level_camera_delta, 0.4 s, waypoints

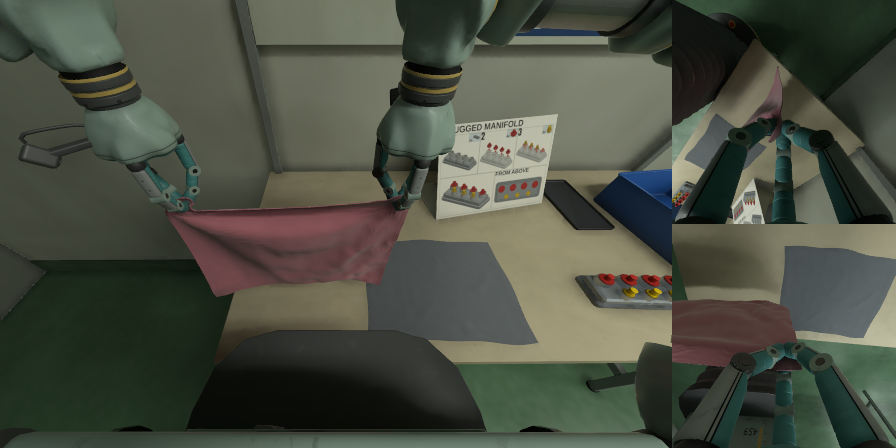R 100 251 282, 0 100 0, 92 0 -40, 0, tips 0 -6 148, 6 3 149, -9 5 149. L -248 254 280, 1 100 0, -95 0 31, 0, tips 0 3 148, 8 -7 149, -7 -4 148. Base. Head 0 48. Camera 603, 0 75 67, 100 0 0

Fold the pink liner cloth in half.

R500535503501499500516t500517490i477487484m524486484 L499534502500501501513t500483490i480514486m520512486
